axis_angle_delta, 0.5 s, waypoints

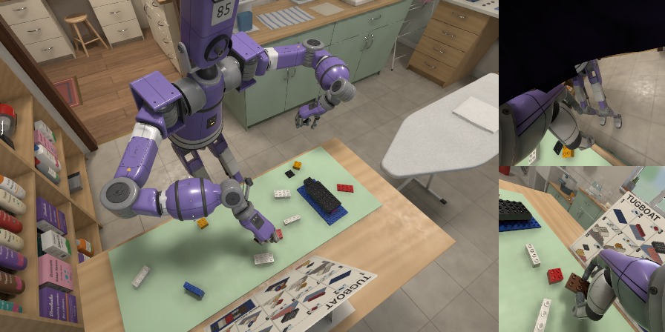R 520 -189 936, 0 0 -100, 99 14 0, 16, tips 18 25 107, 18 67 108, 6 45 63, -10 42 56. L 330 281 1000, 0 0 -100, 79 61 0, 29, tips 16 -16 124, 15 -77 126, 7 -43 74, -10 -40 66. Base. Camera 733 -429 1729, -45 42 -79, 71 71 -3

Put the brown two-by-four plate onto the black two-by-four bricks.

right position: 6.3 17.8 0.0; rotation: 0.00 -0.01 -1.00 13.1; gripper: 0.1; thumb: 0.0 0.9 -0.4; index: 0.1 -1.1 -0.4; middle: 0.0 0.0 0.0; ring: 0.0 0.0 0.0
left position: 0.0 0.0 0.0; rotation: -0.95 0.20 0.22 0.1; gripper: 2.9; thumb: 0.0 0.1 0.0; index: 0.0 0.1 0.0; middle: 0.0 0.0 0.0; ring: 0.0 0.0 0.0
